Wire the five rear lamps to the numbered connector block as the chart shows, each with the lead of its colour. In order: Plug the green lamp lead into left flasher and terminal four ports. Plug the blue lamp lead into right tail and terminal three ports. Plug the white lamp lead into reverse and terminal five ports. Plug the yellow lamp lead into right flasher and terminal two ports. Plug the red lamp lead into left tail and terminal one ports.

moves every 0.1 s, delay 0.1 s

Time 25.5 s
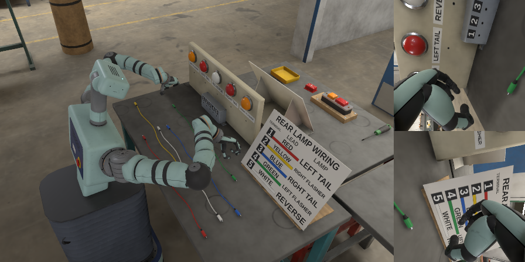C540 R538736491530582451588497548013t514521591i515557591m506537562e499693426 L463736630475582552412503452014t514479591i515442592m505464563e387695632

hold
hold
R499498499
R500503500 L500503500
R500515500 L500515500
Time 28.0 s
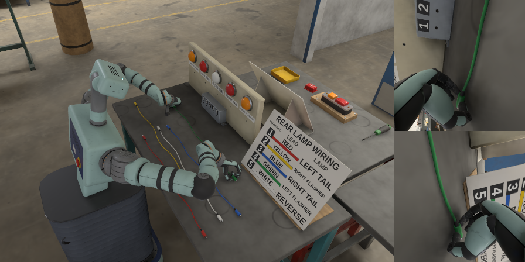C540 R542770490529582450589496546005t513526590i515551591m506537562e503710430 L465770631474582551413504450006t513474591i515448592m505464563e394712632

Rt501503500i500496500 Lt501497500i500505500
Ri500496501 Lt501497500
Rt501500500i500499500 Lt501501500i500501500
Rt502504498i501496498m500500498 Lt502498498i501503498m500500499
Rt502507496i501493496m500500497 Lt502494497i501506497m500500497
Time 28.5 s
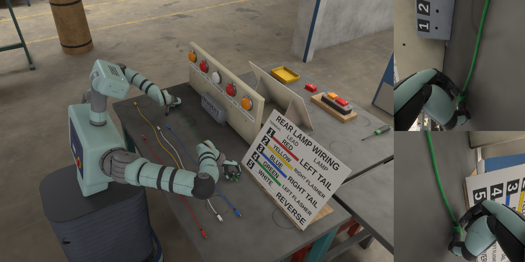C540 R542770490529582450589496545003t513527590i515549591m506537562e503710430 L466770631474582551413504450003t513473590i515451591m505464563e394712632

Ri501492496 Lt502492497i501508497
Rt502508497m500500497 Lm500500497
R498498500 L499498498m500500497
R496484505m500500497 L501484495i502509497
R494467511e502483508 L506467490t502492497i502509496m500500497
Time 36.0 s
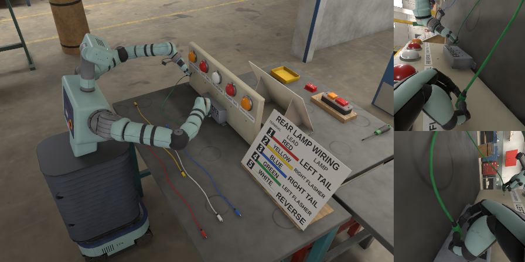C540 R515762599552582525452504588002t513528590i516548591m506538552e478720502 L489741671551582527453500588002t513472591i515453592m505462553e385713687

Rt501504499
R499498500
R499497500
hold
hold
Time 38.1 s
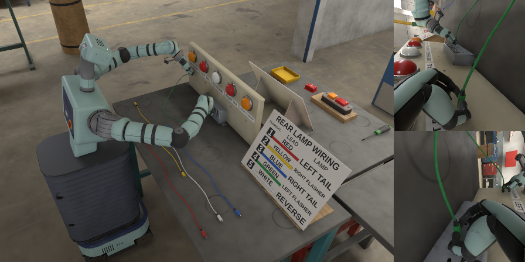C540 R518761601552582525451504587002t514527591i516547591m505538553e478720505 L492740673551582527454500589003t514473591i516453591m505462553e389714685

R505500502500493500500 L504500504500507500500
R506501502500493500500e501503510 L505500504500507500500
R507501502500494500500 L505501504500506500500
R506500503500496500500 L506501504500504500500
R507501503500498500500 L506502505
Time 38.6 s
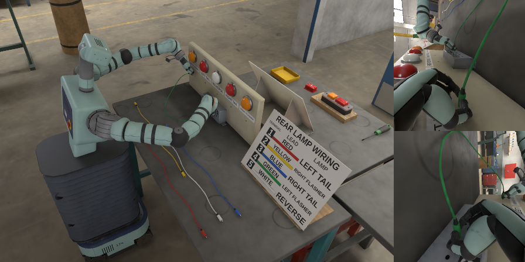C540 R519761602548582531441504581002t517528591i516547591m505538553e479722508 L493739674554582520465500594002t517472591i516453591m505462553e393715682

R507501502 L506502505
R507501502 L505501504500500500500
hold
Rt497517490m501500499 L502500503t497483490i503517488
hold
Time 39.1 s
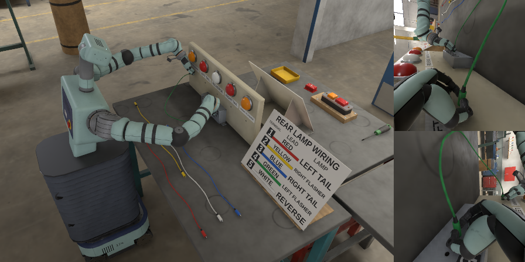C540 R520761603548582532439504579001t518529590i516548591m505538553e479723510 L494740674555582519467500594002t518471590i516452591m505462553e395715681

hold
R501499499 L500500501
R497498498t497515492i503485491 L497499499t498486492i503515490
R496498498t498506497i501493497 L496498499t498494497i501507496
Rt501500500i500500499 Lt501500500i501500500
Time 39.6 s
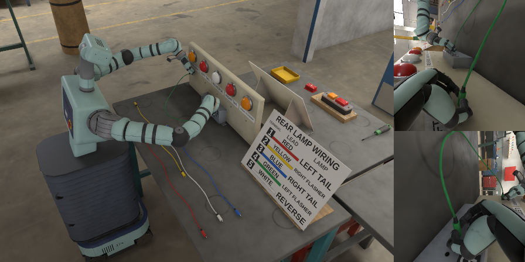C540 R520761603548582532440504580001t517529591i515548592m506538552e479722508 L494740674554582519467500594002t517471590i516452592m505462553e394715681

Rt501498500i500501500 L497498499t501501500i500499500
Rt501498500i500502499 Lt501502500i500498500
Rt501497499i500502499 Lt500503500i500498500
Rt501497500i500502499 Lt500503499i500497499
Ri500502500 Lt500502500
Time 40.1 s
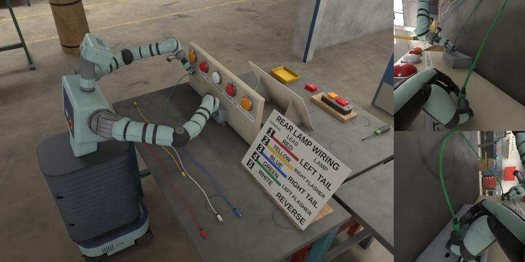C540 R520761602548582532440504580005t517526591i515550591m506538552e479722508 L494740674554582519467500594005t518474591i516450592m505462553e393715682

R498497499t499500500i500502500m500499504 L498497499t499500500i499497500m500500502
R494486496t498501500m500498506 L493487497t498499500m500500505
R488472492t497501500m500498506 L486475494t497499500m500502506e491486506
R482465485500506500500i500501501m499500505 L476472494500494500500m500501506
R478465478500515500500m499501504 L468477494500486500500m500500505
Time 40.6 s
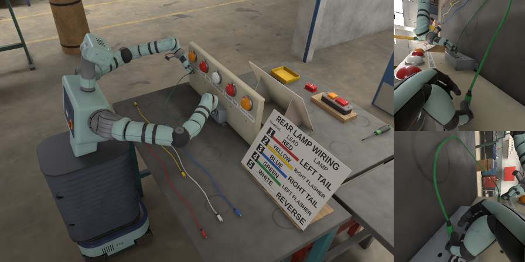C540 R518755601548582532440504580006t516525591i515553591m506536557e478719504 L491735673554582519467500594007t516475590i515446592m505463557e390712684

R474465471501521500500m500501503 L461483495500480500500t499500500
R472464466501525500500t499498500i499502500 L455486496499476500500t499502500i500498500
R475468465501527500500t499495500i499504499m500500501 L454490498499475499500t499505500i499496500m500500501
R480473466501527500500t499496500 L456494501499475499500
R490483471501527501500i500503500 L464499506499474500500
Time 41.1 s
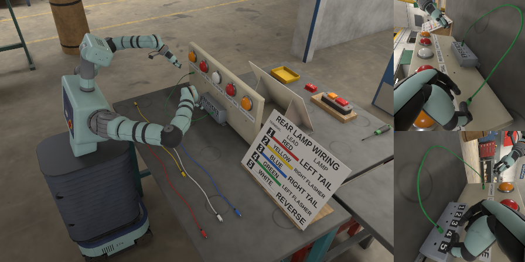C540 R505737584558581512476503597009t514524591i514555592m505536562e471701485 L469726672544581539434500575010t514476590i515444592m505463562e367701693

R499493477501528501500t500499500 L473504510499474501500t500501500
R505499480501528500500 L478507512499474500500
R507502480501528500500 L478507513500474500500
R507502480501528500500 L477507513500474500500
R507501479501527499500 L476506514500474500500
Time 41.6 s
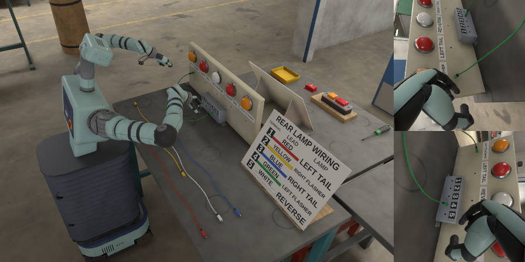C540 R504734570556581484528500596013t514521591i514558592m505536562e468696481 L453729678521581554406502534014t514479590i514442592m505463562e356696694

R507501479500527499500 L476507514500474500500
R508502479500528500500 L476508514500474500500
R508502480500528500500 L476508515500474500500
R508502480500527499500 L477508515500474500500
R507501483500523499500 L481506512500478500500
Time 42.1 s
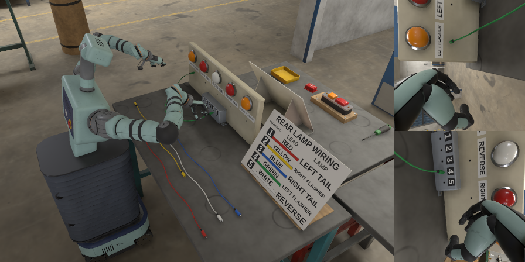C540 R508735558541582460572498569013t514521591i515558592m505536562e470695484 L439734686494582557401503486014t514479590i514442592m505463562e354695694

R505500486500517500500 L485504508500484501500
R502499492500510500500 L491502504500491501500
hold
R499499499
L499498500
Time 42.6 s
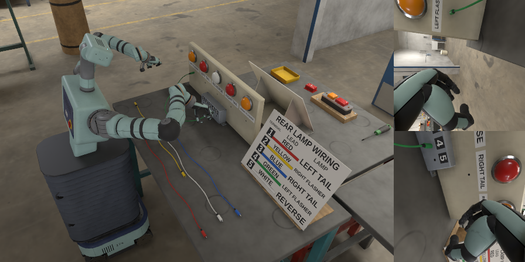C540 R510736552530582451588497548013t514521591i515558592m505536562e471694487 L433737690480582554408503462014t514479590i514442592m505463562e354694694

hold
hold
hold
L499498499
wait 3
B499497500
B497489500
B495480500
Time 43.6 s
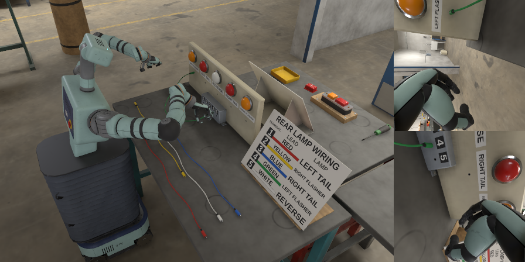C540 R510736552530582451588497548013t514521591i515558592m505536562e471694487 L433737690480582554408503462014t514479590i514442592m505463562e354694693

B493472501
B491464501
B489456500
B487450500
B485444501
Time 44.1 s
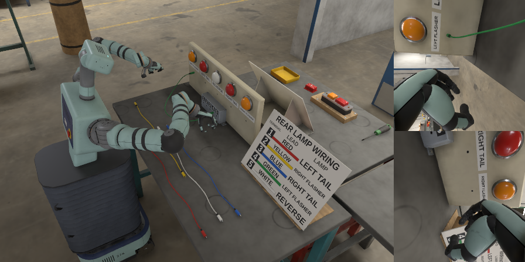C540 R515736532530582451588497548013t514521591i515558592m505536562e475694470 L437736670480582554408503462014t514479590i514442592m505463562e359694676

B484440501
B484437501
B483435501
B483434501
B483434500
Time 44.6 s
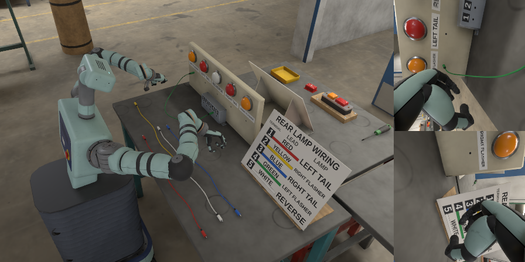C540 R524736498530582451587497548013t514521591i515558592m505536562e484694437 L445736636480582554408503461014t514479590i514442592m505463562e366694643

B483436500
B484439501
B485443501
B487448501
B488454500
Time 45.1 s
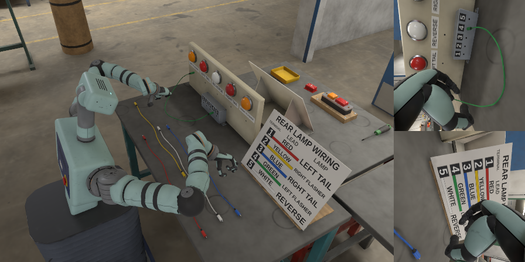C540 R533736464530582451587497549013t514521591i515558592m505536562e493694403 L454736602480582554408503461014t514479590i514442592m505463562e375694608

B490462500
B492470500
B494477501
B497486501
hold
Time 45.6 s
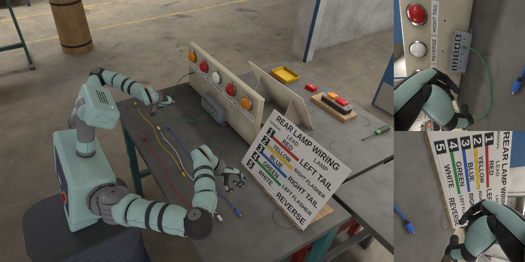C540 R537736447530582451587497549013t514521591i515558592m505536562e498694383 L458736584480582554408503461014t514479590i514442592m505463562e379694589

hold
hold
hold
hold
hold
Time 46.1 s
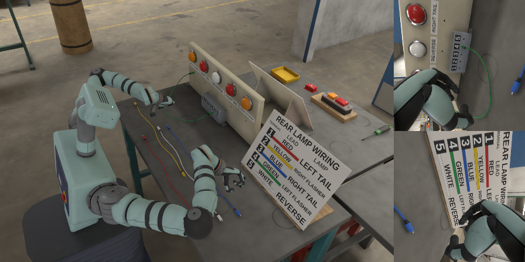C540 R537736447530582451587497549013t514521591i515558592m505536562e499694382 L458737585480582554408503461014t514479590i514442592m505463562e380694587

hold
hold
hold
hold
R500512498 L500511498
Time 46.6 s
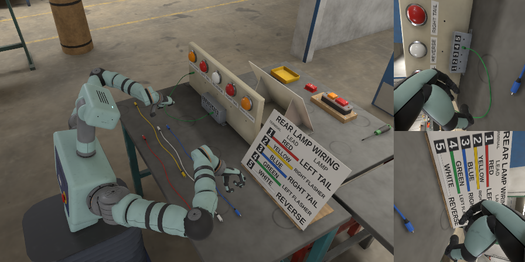C540 R537736447530582451587497549013t514521591i515558592m505536562e499694382 L458736585480582554408503461014t514479590i514442592m505463562e380694587

R501527497500501500500 L502526497
R503538496 L503539496500501500500
R504544495 L504545496
R502539496500501500500 L503538496
R501527497 L501527496
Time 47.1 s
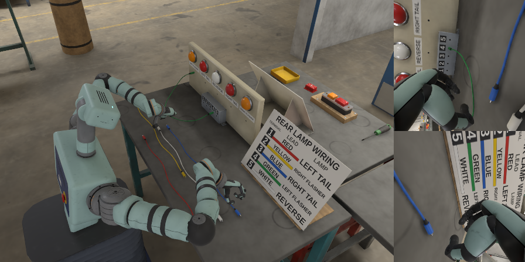C540 R539755445529582450588498548013t514521591i515558592m505536562e500702382 L460755583480582554408503461014t514479590i514442592m505463562e384702589

R500513498 L499513498
hold
L499499499500501500500
hold
hold
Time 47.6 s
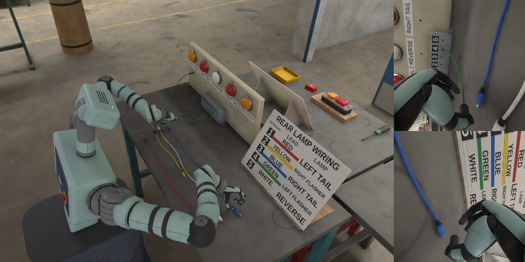C540 R539760445529582450588497547013t514521591i515558592m505536562e501706383 L460760582480582554407503462014t514479590i514442592m505463562e386706589

hold
R499498499
R499501499 L499501500500498500500
R500507499 L499507500500496500500
R502513498500499499500 L499513499500494500500
R503518497500498500500 L499518499500492499500
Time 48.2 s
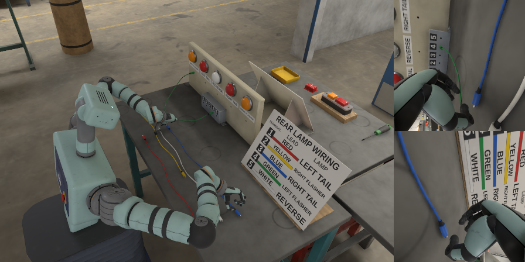C540 R540763444529582450588497547013t514521591i515558592m505536562e501706383 L460763583478582553409503458014t514479590i514442592m505463562e387707589

R502517498t500505500i500495500 L499517499500493499500t501495500i501505500
R500514499 L499514499
R499508499i500495500 L499508500500499500500t500496500i500505500
Rt501502500i501495500 Li500505500
Li501505500
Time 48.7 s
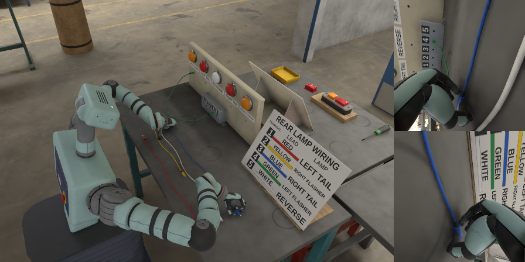C540 R541770444530582451587497549007t514526590i515554592m505536562e501710383 L460770582475582551413504451007t514475590i515446592m505464562e391711588

R500502500500500500500t501501500i501495500 Lt501499501i501505500
Rt501502500i501495500 Lt501498500i501505500
Lt501497500i501505500
Rt501503501i500496501
Rt501500500i500499500 Lt501500500i500501500
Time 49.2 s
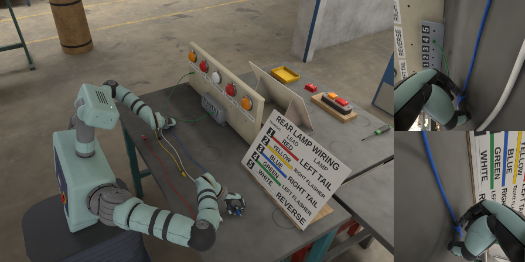C540 R541770444531582451587496549003t514527590i516549591m505536562e501711383 L460770583475582551413504451003t514473590i515451591m505464562e391712588

Rt501504498i501496498m500500498 Lt501497498i501504498m500500498
R499502499t502507496i502493495m500500497 Lt501494497i501507496m500500497
Lt501493497i501508496
R497493502t501508497i501491497m500500497 L500493497t501493498i501508497m500500497
R495477507 L503477492e506486498
R492460516t501506498i501493498m500500497 L509460486i501507497m500500497
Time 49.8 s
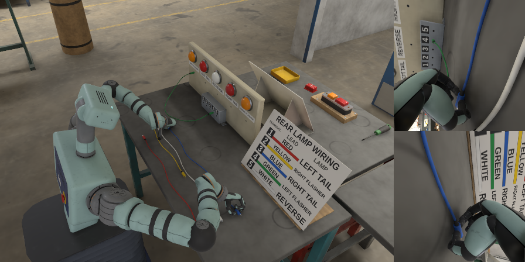C540 R541769444530582451587497549001t515528589i516548591m505536559e501710383 L461769582474582551413503451002t514472589i515452591m505463559e391711588

R488451526t501504499i501496498e506478521 L516450478t501496499i501504498
R487457528500494500500t501505498i501495497m500500497 L518455476500506500500t501497499i501503499m500500497
R490472521500484500500 L513472482500517499500
R492484515499477500500t501503499i500497498m500500498 L508484488499524498500m500500498
R492488512499473500500m500501498 L505488490499527498500t500496498i500505497m500499498
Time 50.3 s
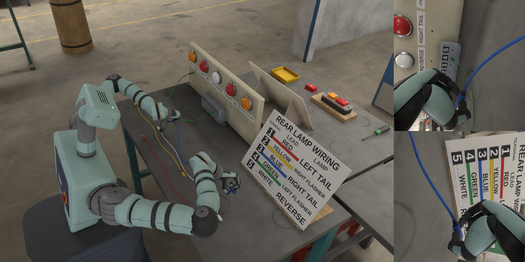C540 R536749456536582455581497558002t514528590i516548592m505536555e502702388 L469749573481582554408504462002t515472590i516452592m505463555e397702586

R492488514500472500500t501505498i501495497 L507489489500528498500t500495498
R491486519500472500500t500506497i501494497 L511487486500528498500i501506497
R491485523500472501500t500507497 L514486485499528498500t501493497i502507496
R491484525500472501500t500508496i501493496 L515485484499528497500i502508496
R490484525500473500500t501508496i502492495 L515484483499528497500t501492496
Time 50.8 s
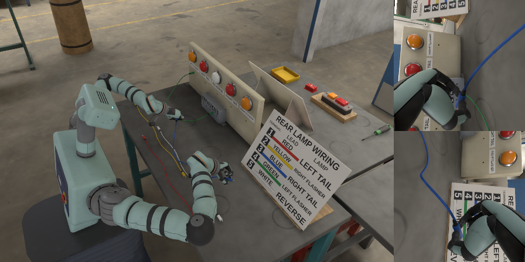C540 R533743465552581475546498589002t515528590i516548591m505537553e500701381 L474743566509583556400506507002t514472590i515452591m505462553e387702588

R490483525500472500500t501509496i502491495 L515483483499528498500t501491496i500509495
R491483525500472500500 L516483483499528497500i500509495
R491483525500472500500 L517483483499528497500
R491483525500472501500 L517484483499528497500
R491484525500473501500 L517484484498528497500
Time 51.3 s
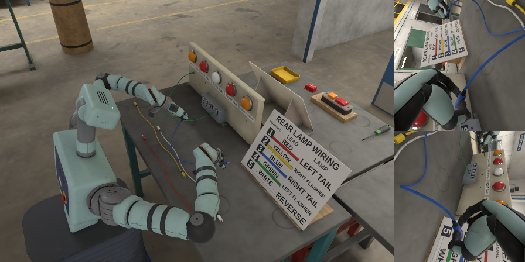C540 R527734482558581506490500599001t514528590i517548591m505537553e500700383 L485734556541582539421510560002t514472590i515453591m505462553e385701588

R492485523501476500500 L515485486499525498500
R494488517501481500500 L511488489499519498500
R496492510500488500500e504502512 L506492492499512498500
R497496504500494500500e502500507 L502495496
Rt501508497i500492496 Lt501492497i501508496
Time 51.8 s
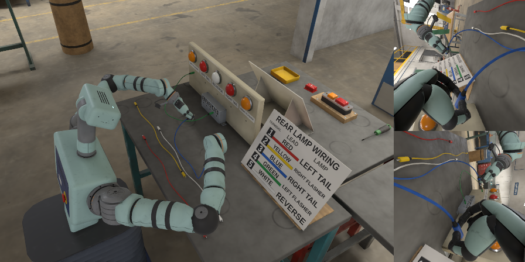C540 R524727493550582527452500588001t514528590i517548591m505537553e503700391 L493727548556581518451514586002t514472590i515453591m505462553e392703587

Rt502505499i500495498 L499499499500500500500t501495498i501505497m500500499
Rt501504499i500496498 Lt501496499i501504498
L499499500m500500501
Lm500500501
hold
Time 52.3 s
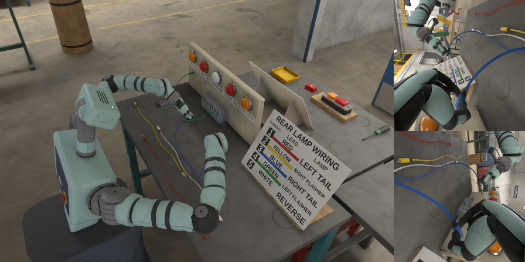C540 R524727494550582528451500587002t515528591i515548592m505537553e503700391 L493727548556581518452514587003t514472590i516452592m505462552e392703587

R499499498
R499499498
hold
hold
B501503500
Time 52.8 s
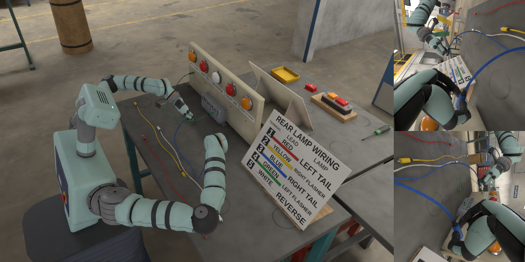C540 R524727493550582528451500587002t515528591i515548592m505537553e503700390 L493727548556581518452514587003t515472590i516452592m505462553e392703587

B505510499
B510521498
B516533498
B520542498
B523549497
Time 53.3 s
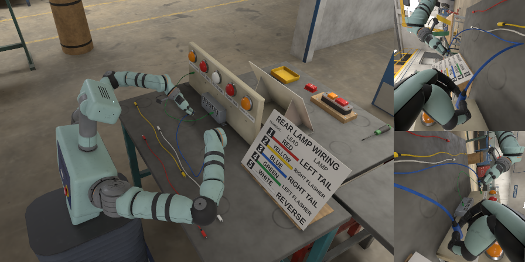C540 R523727504550582528451499587002t515528591i515548592m505537553e502700400 L493727559556581518452514587003t515472590i516452592m505462553e392704597

B526554497
B527556497
B527556496
B526554496
B523549497
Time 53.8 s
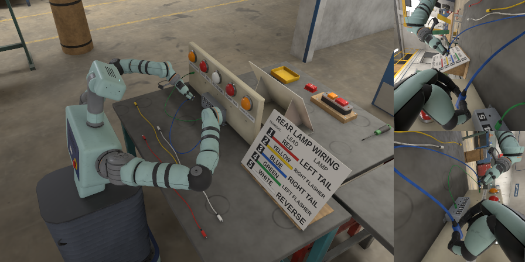C540 R522727536550582527453500588002t515528591i515548592m505537553e500700431 L493727592556581517454514587003t515472590i516452592m505462553e392704629

B520542498
B516533498
B511522499
B505511500
hold
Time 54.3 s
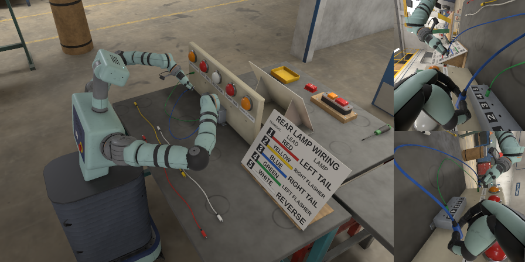C540 R521728557551582527453500588002t515528591i515548592m505537553e498700452 L492728612556581516454515588003t515472590i516452592m505462553e392703652

hold
hold
hold
R502503511 L503510498
R504507519 L507522493
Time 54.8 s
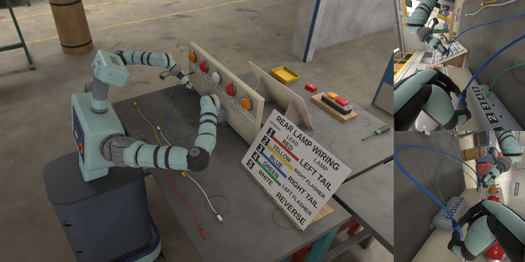C540 R522728556551582527453500588002t515528591i515548592m505537553e498700453 L492728611556581516454514588003t515472590i516452592m505462553e392703653

R507511526i501495497m500500501 L510531489
R509513531t500506498i501494497 L512537487500499500500
R510514533t500507497i501493496 L514539487t500495498
R512514533500500499500m500500499 L516539489t500494497i501506497
R516513531t501508496i502491495 L520538494t500493497i501507496
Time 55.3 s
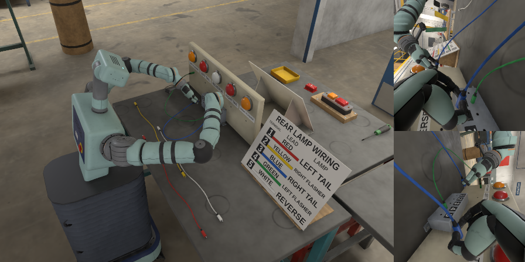C540 R527735572550582527453500588002t514528591i515548592m505537554e502705468 L500747605556581516453514587003t514472590i516452592m505462553e399713651

R519511527t501509495 L522535500t501492497i501508496
R518508519 L521525504t501491496i501508495m500500499
R515505511 L517514505t501490496i502509495
R508501504t501509496 L508505503
L501500501
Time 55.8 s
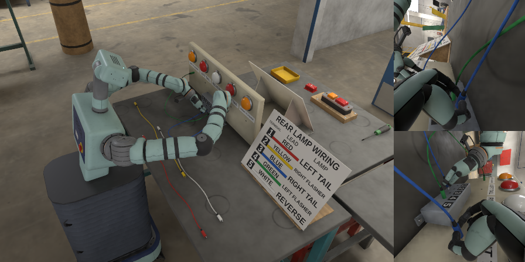C540 R536741584550582527453500588001t514528590i516548592m505537552e503711484 L511762606556581516454514587002t514472590i516452592m505462553e408724646

Rt501507497i501492495 Lt501494497i501507496
Rt501504498i500494497 Lt501497498i500505497
Ri500495498
Rt501504499m500500501 Lm500500501
R499499500
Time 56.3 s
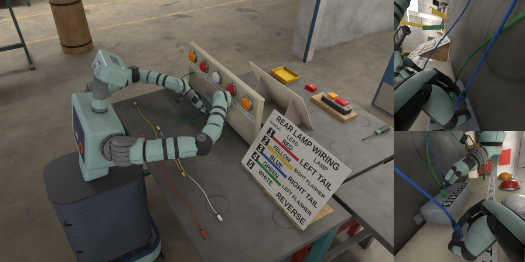C540 R537741584551582527453500588002t514528590i516548592m505537552e502711484 L511762607556581517453514587003t514473590i516453592m505462552e409724646

R499498500
hold
hold
hold
R502497500 L503498500
R504497501 L506497501
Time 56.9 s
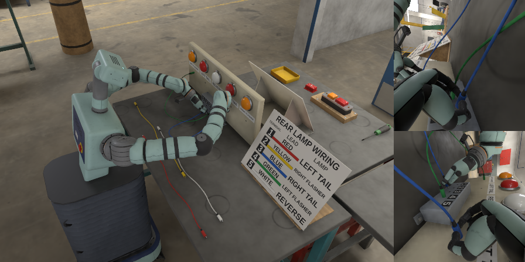C540 R537741584551582527453500588002t514528591i516547592m505537553e502711484 L511762607556581517453514587003t514473590i516453592m505462553e409724646

R505497502 L506497502
R504497502 L505497502
R502496501 L502496501
R501495500 L500495501
Rt500505498i501495497 L500496501t500494498
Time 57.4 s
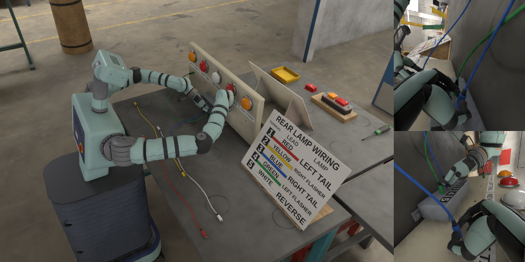C540 R539740585551582527453500588002t515527591i516547592m505537553e502711487 L514762608556581516453514587003t515473590i516453591m505462553e411724645

Rt500506497i501494496
Rt500507497 Li501506497
Rt500508496i501493495m500500499 Lt500493497
Rt500511495i501490494 Lt500490496i501509495
R500498500500498500500t501516491i502486490m500501500 L500499500500501500500t501485493i503513492
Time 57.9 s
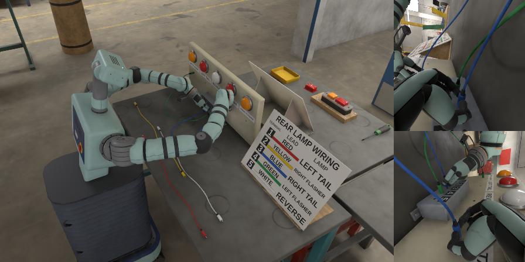C540 R539740585551582527453500588002t515528591i516547592m505537553e502711487 L514761608556581517453514587003t515473590i516452592m505462553e411724645

R501498500500497500500t502518490i503484489 L501499501500502500500t502482490i504516489
R502499501500495500500 L502499502500504500500t501482490
R504499501500494500500 L503499503500506500500i504517489
R506500501500493500500 L505500504500507500500m500500499e507505494
R506501501500493500500 L505501504500507500500e508505494
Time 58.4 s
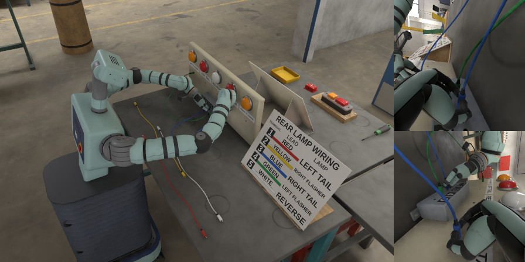C540 R540739585549582530447500585002t517528591i515547592m505538553e502712489 L514761608557581513459514590002t516472591i515452592m505462553e412726644

R506501501500495500500 L506500504500506500500
R507501501500497500500 L506500504500504500500
R508501501500498500500 L506500505
R508501501t497517489m500500499 L507501505
L507501504
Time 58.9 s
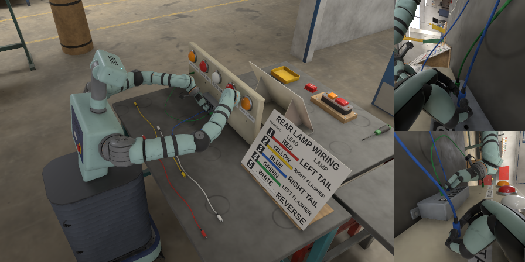C540 R541739586546582535439500579001t519529591i515547591m505538553e501714493 L515761609558581508467515593001t518471590i515452592m505462552e414728642

R505501500 L505500504
hold
hold
R501500500t496517489i504483488 L500500502
R498499500t497513493i503486492 L497500500t499487493i503513492
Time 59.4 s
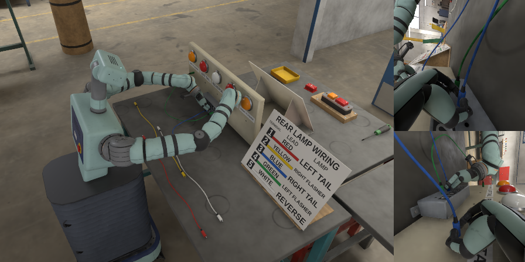C540 R542739586546582535439500579001t519529591i515548591m505538552e501714494 L516761609558581508468514594001t518471590i515452592m505462552e415728642

R497499500t498505498i501495498 L497500500t500496498i501505498
Rt500499500i500501500 L497500500t501501500i500500499
Lt501502500i500499500
Rt501498500i500502500 Lt501502500i500498500
Rt500498500i499503500 Lt500503500i500498500
